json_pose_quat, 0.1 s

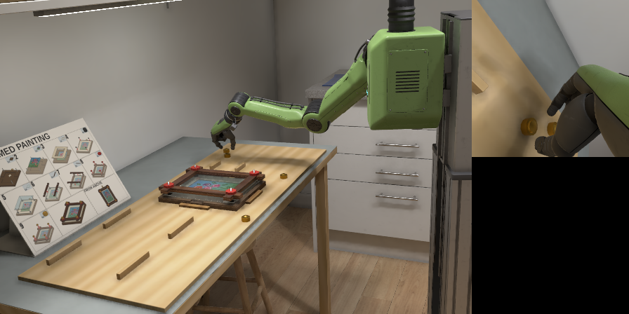R 616 -522 55, -13 -42 -90, 95 -30 0, 20, tips 15 23 124, 16 71 125, 6 44 74, -10 40 66. Base. Camera 238 1466 648, 16 -94 -30, -99 -15 -7
{"arm": {"position": [0.616, -0.522, 0.055], "rotation": [0.132, 0.785, 0.577, -0.181], "gripper": 0.020, "thumb": [0.015, 0.023, 0.124], "index": [0.016, 0.071, 0.125], "middle": [0.006, 0.044, 0.074], "ring": [-0.010, 0.040, 0.066]}, "base": [0.000, 0.000, 0.000]}

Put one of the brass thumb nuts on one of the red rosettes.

{"arm": {"position": [0.617, -0.522, 0.035], "rotation": [0.134, 0.780, 0.584, -0.179], "thumb": [0.015, 0.022, 0.124], "index": [0.015, 0.071, 0.125], "middle": [0.006, 0.044, 0.075], "ring": [-0.010, 0.040, 0.067]}}
